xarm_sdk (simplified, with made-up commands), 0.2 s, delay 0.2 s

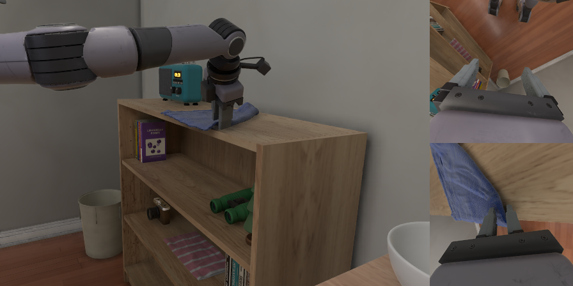R 321 -705 925, 56 14 -81, -60 -61 -52, 24. L 338 -44 1206, 0 0 -100, 0 100 0, 94. Camera -438 -872 1037, 95 23 -21, 24 -97 3
right.set_servo_cartesian([321.0, -705.4, 924.8, -147.5, -15.3, -53.8])
right.set_gripper_position(216)
left.set_servo_cartesian([338.4, -44.0, 1206.2, -179.9, 0.0, -180.0])
left.set_gripper_position(850)

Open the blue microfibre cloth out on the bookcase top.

right.set_servo_cartesian([311.7, -707.6, 943.7, -147.6, -15.3, -53.8])
right.set_gripper_position(218)
left.set_servo_cartesian([338.5, -44.3, 1206.1, -179.9, 0.0, -180.0])
